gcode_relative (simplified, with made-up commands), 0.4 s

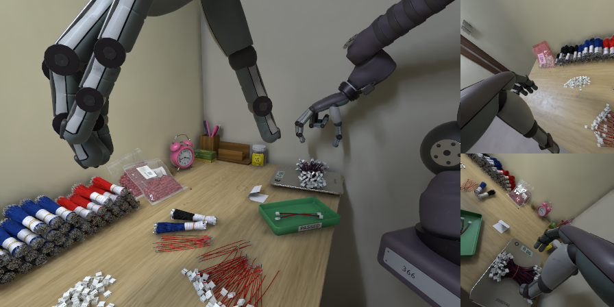R 129 -517 151, 6 -5 -100, 80 -60 7, 81, tips 15 -6 140, 23 89 140, 6 90 141, -9 32 70, -22 32 62. L 581 -91 292, 0 0 -100, -100 0 0, 114, tips 15 24 137, 21 -109 141, 4 -109 140, -13 -110 136, -28 -111 118. Camera 609 96 335, -29 -91 -30, -95 30 0

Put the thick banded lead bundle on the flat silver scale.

M2
